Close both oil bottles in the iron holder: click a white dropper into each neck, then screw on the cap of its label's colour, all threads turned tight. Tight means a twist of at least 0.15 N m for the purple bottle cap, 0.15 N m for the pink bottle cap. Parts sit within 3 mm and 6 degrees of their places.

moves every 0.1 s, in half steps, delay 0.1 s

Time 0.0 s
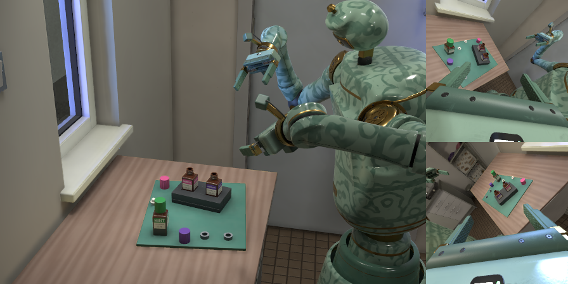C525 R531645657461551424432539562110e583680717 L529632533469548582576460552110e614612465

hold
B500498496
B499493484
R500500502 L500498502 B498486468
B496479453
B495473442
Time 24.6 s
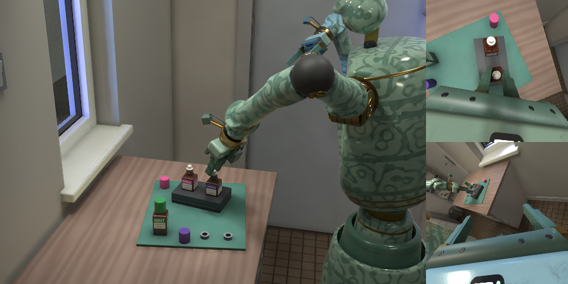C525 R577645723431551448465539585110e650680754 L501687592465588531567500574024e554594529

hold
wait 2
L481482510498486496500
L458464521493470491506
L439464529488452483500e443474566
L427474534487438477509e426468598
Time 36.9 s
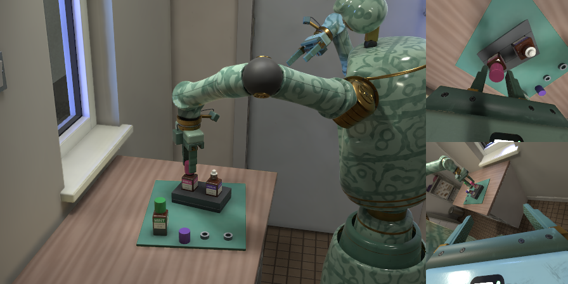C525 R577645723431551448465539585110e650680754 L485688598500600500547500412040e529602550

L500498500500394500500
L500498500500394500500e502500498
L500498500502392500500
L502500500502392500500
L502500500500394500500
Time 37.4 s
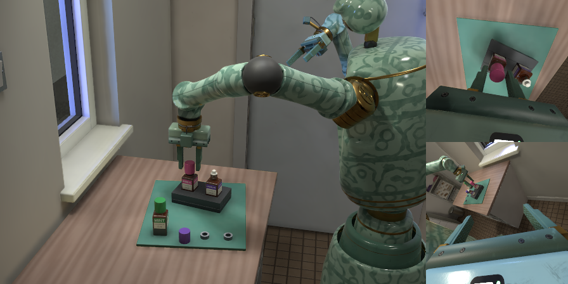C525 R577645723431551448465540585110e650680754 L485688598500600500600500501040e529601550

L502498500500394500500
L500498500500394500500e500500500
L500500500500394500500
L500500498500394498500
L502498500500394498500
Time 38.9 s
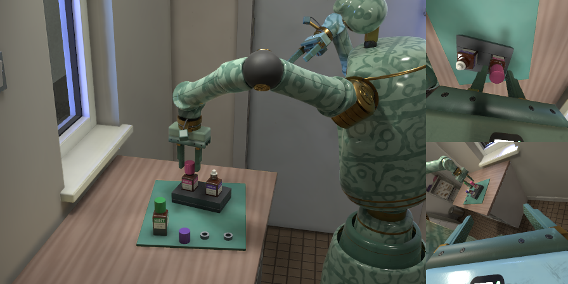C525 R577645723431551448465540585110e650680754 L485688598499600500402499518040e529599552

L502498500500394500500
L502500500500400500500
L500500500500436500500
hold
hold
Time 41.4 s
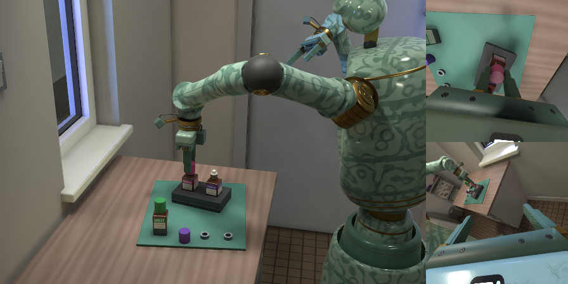C525 R577645723431551448465540585110e650680754 L485688598499600500535500594028e529600551

L500500498498608500500
L500500498498606502500
L500500498498606502500e501506492
L500500496500608502500
L500500496500608500500
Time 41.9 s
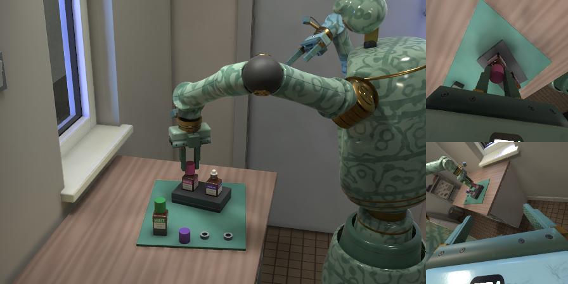C525 R577645723431551448465539585110e650680754 L485688598500600500599500513028e529602550

L500500498498608502500
L500500498498608502500
L500500498498608502500
L498500498498608502500
L498500498498608502500
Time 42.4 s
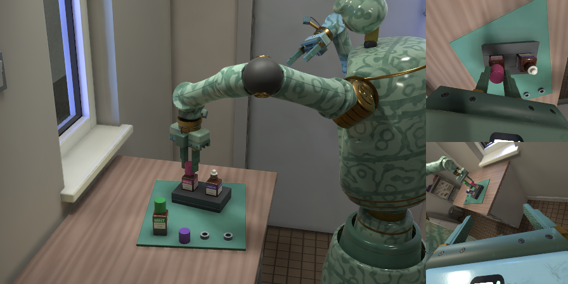C525 R577645723431551448465540585110e650680754 L485689598500600500571500430028e529602550

L500500498500608500500e500506496
L500500498500608500500
L500500498498600502500
L500500500498562502500
L500500500498524500500
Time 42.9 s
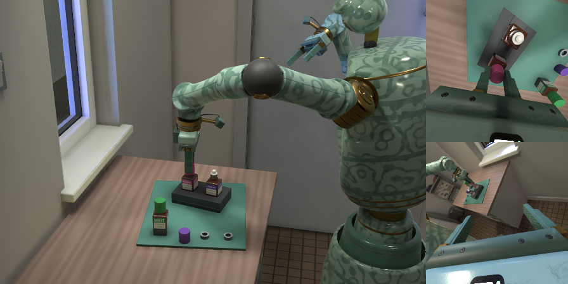C525 R577645723431551448465540585110e650680754 L485689598500600500476500403028e529602549

hold
L500500498
L500500498500500500512
hold
hold
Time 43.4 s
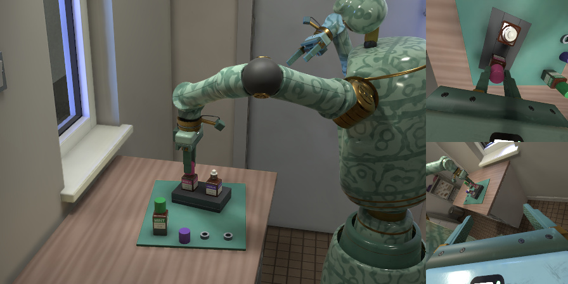C525 R577645723431551448465539585110e650680754 L485689598500600500471500404040e529602550

hold
L502498500500492500500
L500498500500454500500
L500498500500414500500
L500498500500396500500e500506496
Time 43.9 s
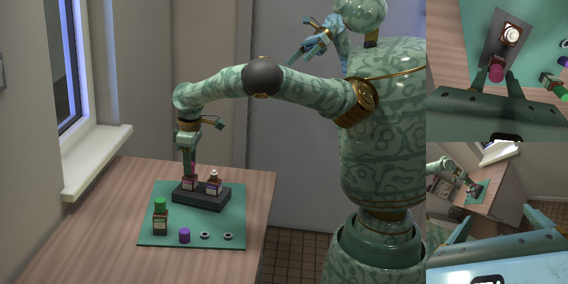C525 R577645723431551448465539585110e650680754 L485689598500600500485500401040e529602550

L502498500500392500500
L502500498500392500500
L502500500500390500500
L502500500502390500500
L500498500502392500500
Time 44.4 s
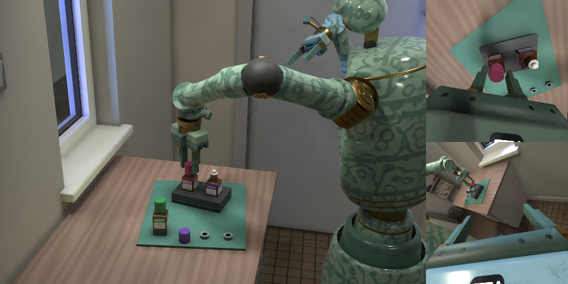C525 R577645723431551448465540585110e650680754 L485689598500600500581500441040e529602550

L500498500500392500500
L500498500500392500500e500500500
L502500500500392500500
L502500500500390498500
L500498500500390500500
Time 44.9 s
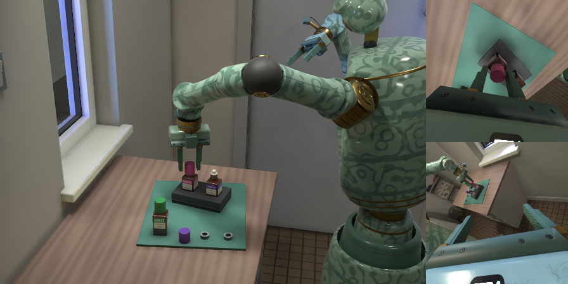C525 R577645723431551448465539585110e650680754 L485689598500600500593500536040e529601550

L500498500500392500500
L502498500500392500500e500502498
L502500500500392500500
L500500500500392500500
L500500500500392500500
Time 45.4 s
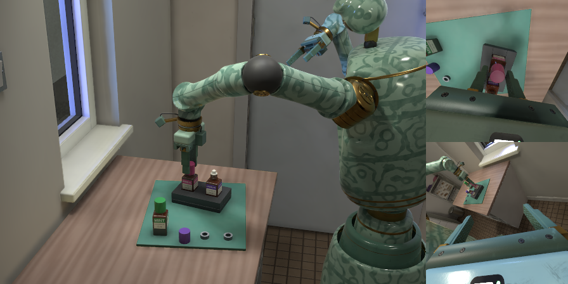C525 R577645723431551448465539585110e650680754 L485689598500600500529500596040e529601551

L500498500500390500500
L502498498500390500500
L502498498500392500500e500500500
L500500500502392500500
L500500500502392500500
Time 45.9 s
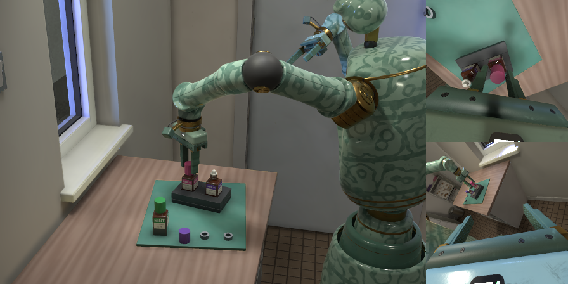C525 R577645723431551448465540585110e650680754 L485689598499600500427500569040e529600551

L502498500500390498500
L502498500500390498500
L502500500500398500500e500498502
L500500500500436500500
hold
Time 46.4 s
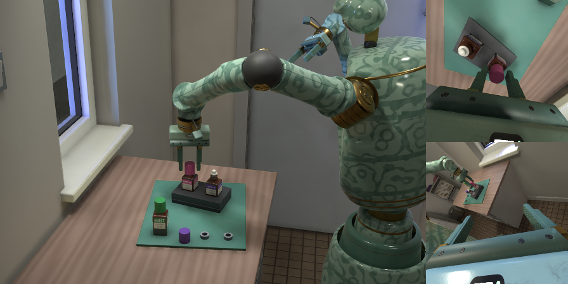C525 R577645723431551448465540585110e650680754 L485689598499600500402499481040e529599552

hold
L502498498500500500482
hold
hold
hold
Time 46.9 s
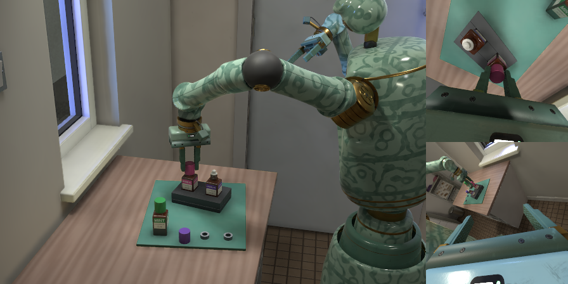C525 R577645723431551448465540585110e650680754 L485689598500600500403500476028e529599552

L500500500500508500492
L500500500500546500500
L502500500500586500500
L502500498500606502500
L502500498500610502500
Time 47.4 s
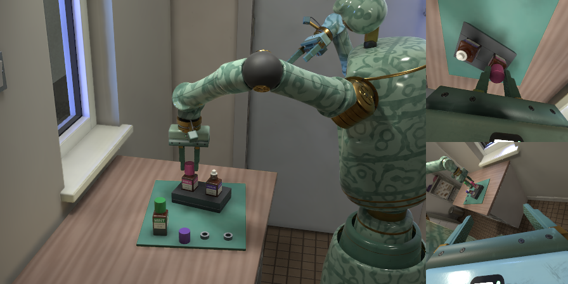C525 R577645723431551448465540585110e650680754 L485689598500600500402500518028e529599552

L500500500498610500500
L500500500498610500500
L500500498498610502500e499508494
L500500498500610502500
L500500498500610500500
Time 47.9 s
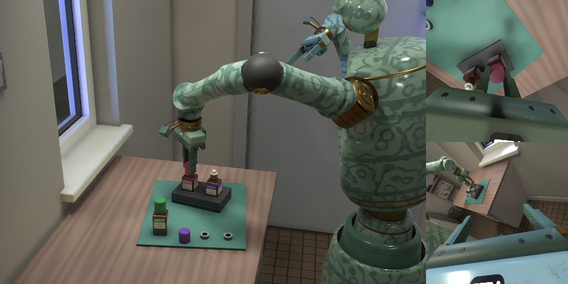C525 R577645723431551448465540585110e650680754 L485689598500600500464500593028e529600551

L500500498500610502500
L502500498500610502500
L500500498498610502500
L500502498498610502500
L500502498498610502500
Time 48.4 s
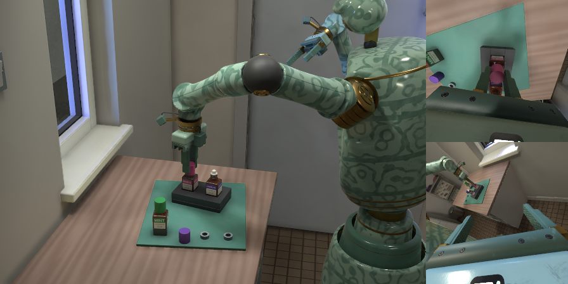C525 R577645723431551448465540585110e650680754 L485689598500600500568500573028e529601551

L500502498500610502500e498508496
L500502498500610502500
L500502498500610502500
L500502498498610502500
L500502498498612500500
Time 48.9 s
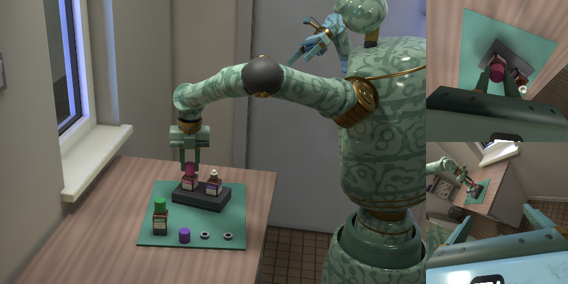C525 R577645723431551448465539585110e650680754 L485689598499600500598501482029e529602550

L500502498500610500500e500506496
L500502500500592500500
L502500500500574500500
L502500500500568502500
L502500500500560500500
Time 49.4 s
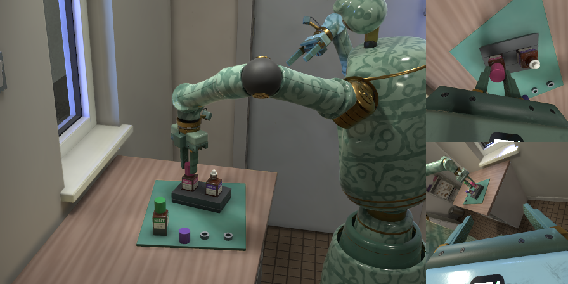C525 R577645723431551448465540585110e650680754 L485689598499600500556500417029e529602550

L502500500500538500500
hold
L502500498
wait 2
L502500498500502500500
L502500498500500500516
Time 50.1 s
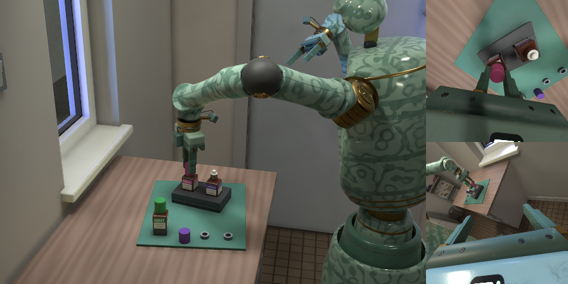C525 R577645723431551448465540585110e650680754 L485689598500600500543500410028e529602550

hold
L500500500500500500500
hold
hold
hold
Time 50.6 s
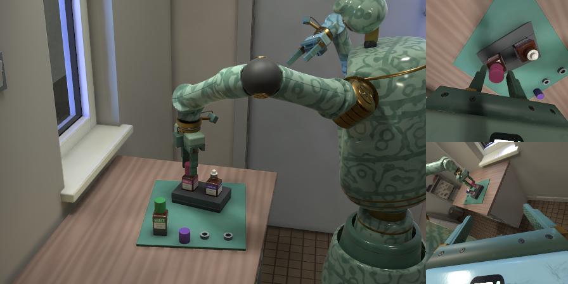C525 R577645723431551448465540585110e650680754 L485690598500600500543500410044e529602550

L502464496500478500500
L501432488500454500500
L501428458500428500500e534482462
L500450428500406500503
L499486412500396500500
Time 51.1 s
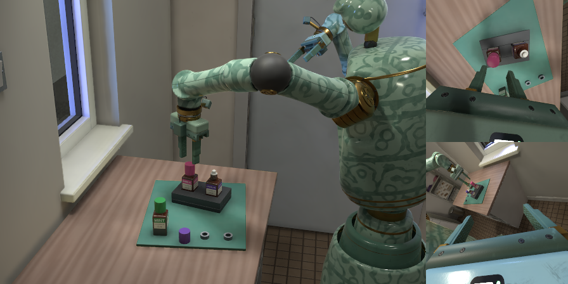C525 R577645723431551448465540585110e650680754 L485677590499600500581501442047e535599543

L498514410500392498500
L499532412500392498500
L499538412498390500500e525544451
L498542410498390500500
L498546406500392500500
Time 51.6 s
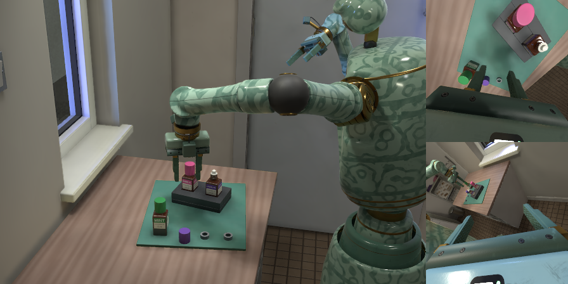C525 R577645723431551448465540585110e650680754 L484684566499600500593501537047e543608529

L498548404500400498500
L498550408500414498500
L498546424498446500500
L500540444498478500500
L501524470
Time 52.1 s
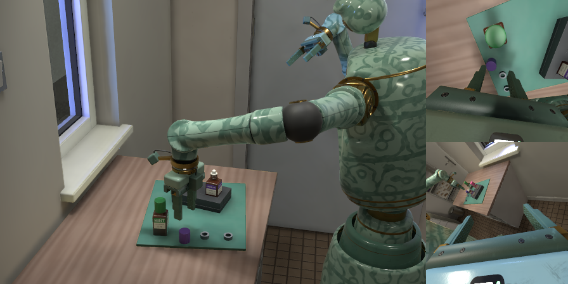C525 R577645722431551448465540585110e650680754 L484695546500600501554500584047e548617522

hold
L502500498498500500500
hold
hold
L500520498500500500497
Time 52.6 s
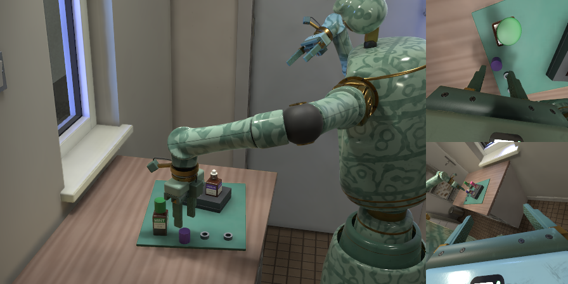C525 R577645723431551448465539585110e650680754 L484697544500600500553500585047e549618522

L500538498500500500491
L500544498
L500538498
L500530498
L500522498
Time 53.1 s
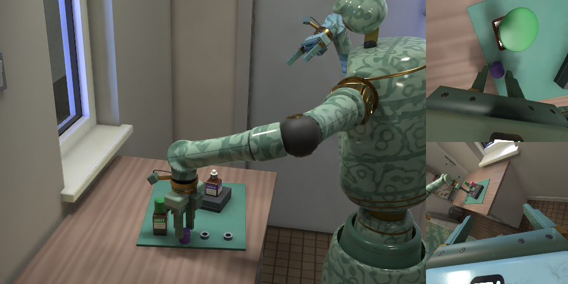C525 R577645723431551448465539585110e650680754 L484707543500600500553500585038e548627521

L500512500
hold
hold
L500498500500500502462
hold
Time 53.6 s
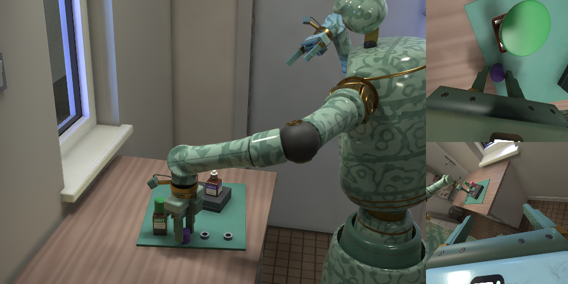C525 R577645723431551448465539585110e650680754 L484709543500600500553500585028e548629521

L500498500500500500500
hold
hold
hold
L505468510500476500500
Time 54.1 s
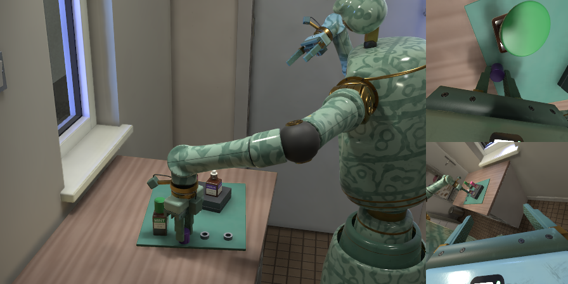C525 R577645723431551448465539585110e650680754 L484709543500600500553500585028e548629521

L508438519500446500500
L516428535500420500500
L523438548502404498500
L524450556502398498500
L524458558502396498500
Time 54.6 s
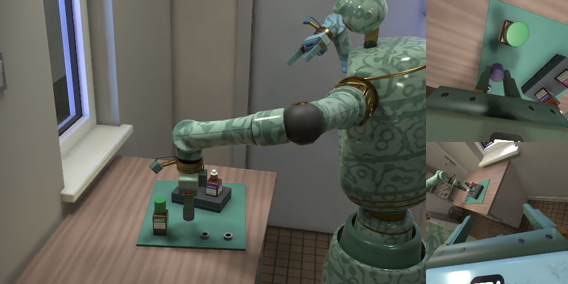C525 R577645723431551448465539585110e650680754 L487693553499600500484500599028e549617521

L525464560502394498500e498506500
L523466560500394498500e494514501
L523470560500394498500e488510505
L525470560502394500500
L527468561502394500500
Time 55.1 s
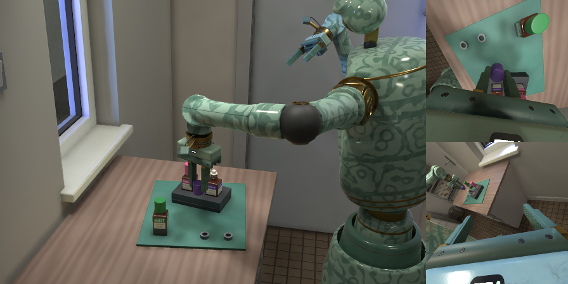C525 R577645723431551448465539585110e650680754 L493685568500600499413500550028e548618522

L527466565502394500500
L528464573502398498500
L530462577502406498500
L527466567502438500500
L522474552502474500500
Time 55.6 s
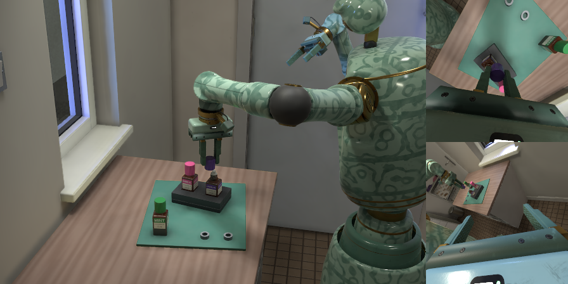C525 R577645723431551448465539585110e650680754 L501675588499600499408499461028e542608530

L511484529502492500500
L503494512
hold
hold
L502516496
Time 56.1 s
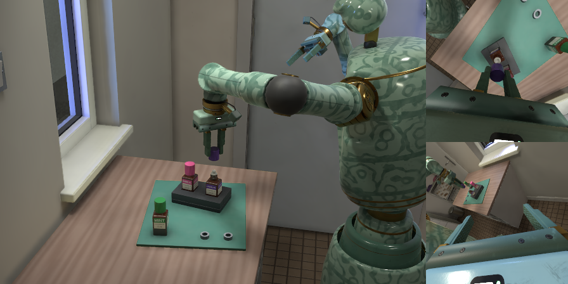C525 R577645723431551448465539585110e650680754 L502673592499600500410499457028e541606532

L504534496
L502538496
L500532498
L502524500
L502518500
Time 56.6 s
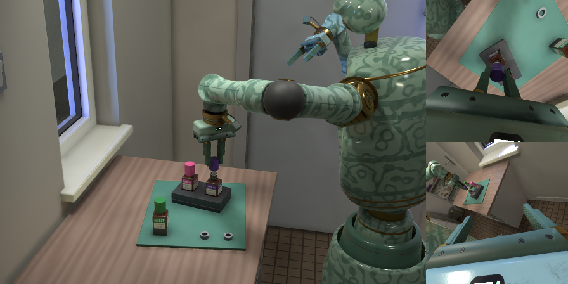C525 R577645723431551448465540585110e650680754 L502681592500600500410499457028e540609532

hold
L500502500500500498500
hold
hold
L502502500
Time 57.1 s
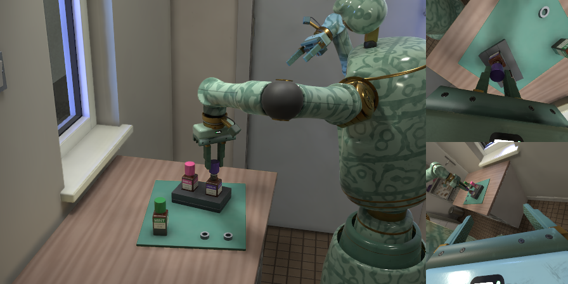C525 R577645723431551448465539585110e650680754 L502683592500600500409500457028e539609532

L502506500
L502510500
L500512500
L500514500
L500516500
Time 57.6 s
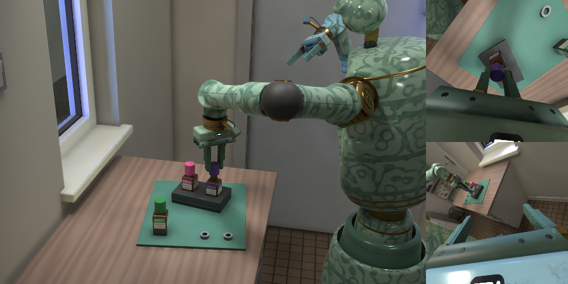C525 R577645723431551448465539585110e650680754 L502685592500600499409500458028e539610533

L500516498502500500500
hold
hold
hold
L502500500500546500500
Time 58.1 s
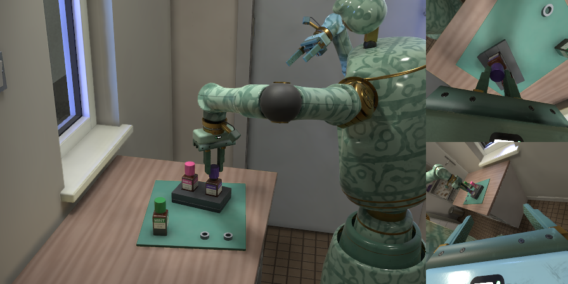C525 R577645723431551448465540585110e650680754 L502687592500600500409500457028e538610533

L502500500500590500500e500498500
L502500500500608500500
L502500500500608502500
L500500500500608502500
L500500500500610500500
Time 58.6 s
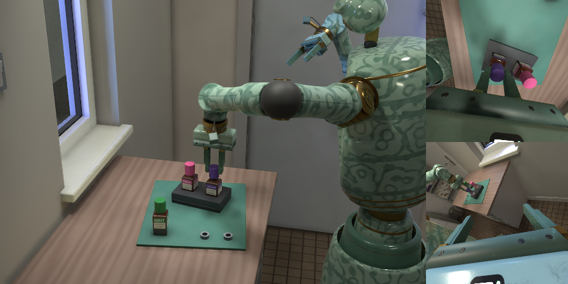C525 R577645723431551448465539585110e650680754 L503687592500600500412500547028e538608533

L500500500500610500500
L500500500500608502500e500496502
L500500500502608502500
L500498502502610502500
L500498502502610502500
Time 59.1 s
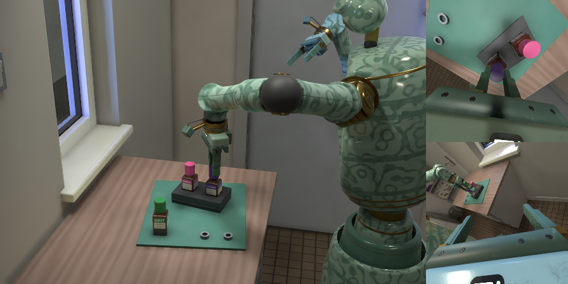C525 R577645722431551448465539585110e650680754 L503687591500600499493501600028e538606535

L500498502502610502500
L500498502502608502500
L500498502502608502500e502498500
L500498504502610500500
L500498504502610500500
